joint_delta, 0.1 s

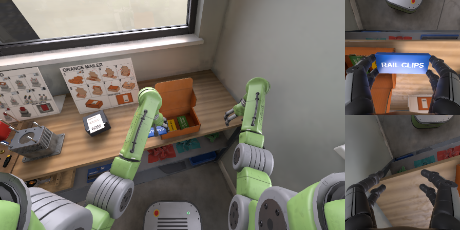R joints 20 6 66 38 55 -142 -54, 542 -361 944, 0 0 -100, 2 100 0, 80, tips 18 -48 147, 18 48 147, -18 48 146, -18 -49 147. L joints -18 -29 96 47 50 -140 -6, 470 91 974, 11 4 -99, -25 97 2, 113, tips 18 65 148, 18 -64 148, -18 -64 147, -18 65 148. Torso joints 725. Base. Head 0 52. Camera 108 -1 1565, 62 0 -79, 0 -100 0

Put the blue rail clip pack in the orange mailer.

R500501499500500500500500t500500500i500500501m500500501r500500500 L441599475411497505556485t500488502i500521503m500523503r501477503 B500500500
